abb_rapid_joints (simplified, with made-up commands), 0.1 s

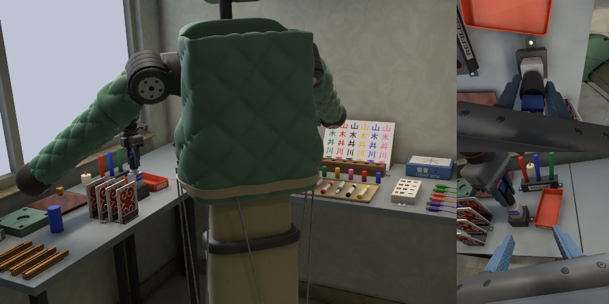R joints 54 36 -80 131 34 -56 -145, 569 103 231, 37 66 -65, 87 -49 0, 66. L joints 24 49 -34 124 56 -107 169, 597 294 155, 0 0 -100, -86 -50 0, 42. Torso joints 875. Base. Camera -1462 374 771, 93 -22 -28, -24 -97 -5
T_ROB_R: MoveAbsJ [54.3,36.1,-79.7,130.7,34.2,-56.4,-145.1], v10, fine, tool0;
T_ROB_R: g_MoveTo 65.8;
T_ROB_L: MoveAbsJ [23.5,48.8,-33.7,123.5,56.0,-107.0,168.9], v10, fine, tool0;
T_ROB_L: g_MoveTo 42.4;
Set_torso [874.6];
Set_base [0.0,0.0,0.0];

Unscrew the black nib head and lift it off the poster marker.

T_ROB_L: MoveAbsJ [23.5,48.8,-33.6,123.6,55.9,-106.9,169.0], v10, fine, tool0;
T_ROB_L: g_MoveTo 59.3;
